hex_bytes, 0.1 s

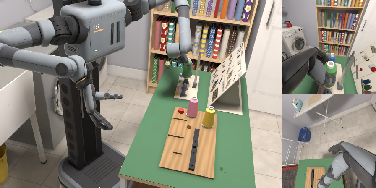R -73 623 840, 89 45 7, -27 64 -72, 96, tips 17 -13 122, 29 106 123, 6 107 125, -18 107 121. L 309 747 1509, 62 77 13, 20 1 -98, 40, tips 17 -18 123, 26 -74 125, 6 -75 124, -13 -42 57. Base. Camera 916, 2 54 84, 100 -4 0

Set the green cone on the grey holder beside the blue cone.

80080080080080080000080080080080080080080080080080080080081C76F87382B7F77C6BDA800800800800800800800800800800800800800800800
